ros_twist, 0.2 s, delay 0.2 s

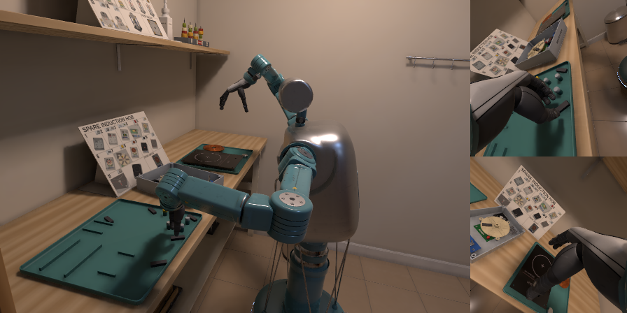R 425 -121 329, 0 0 -100, 100 0 0, 96, tips 15 -12 123, 21 106 124, 4 106 125. L 426 445 45, 1 -3 -100, -54 84 -3, 19, tips 15 -30 124, 24 -64 126, 6 -64 126. Base. Camera 82 1102 529, 24 -92 -32, -96 -27 6

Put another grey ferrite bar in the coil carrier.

right_twist: {linear: {x: 0.000, y: 0.000, z: 0.000}, angular: {x: 0.00, y: 0.00, z: 0.00}}
right_gripper: {position: 0.096}
right_thumb: {thumb_x: 0.000, thumb_y: 0.000, thumb_z: 0.000}
right_index: {index_x: 0.000, index_y: 0.000, index_z: 0.000}
right_middle: {middle_x: 0.000, middle_y: 0.000, middle_z: 0.000}
left_twist: {linear: {x: 0.004, y: 0.000, z: -0.003}, angular: {x: -0.01, y: -0.01, z: -0.05}}
left_gripper: {position: 0.020}
left_thumb: {thumb_x: 0.000, thumb_y: 0.000, thumb_z: 0.000}
left_index: {index_x: 0.000, index_y: 0.000, index_z: 0.000}
left_middle: {middle_x: 0.000, middle_y: 0.000, middle_z: 0.000}
cmd_vel: {linear: {x: 0.000, y: 0.000}, angular: {z: 0.00}}
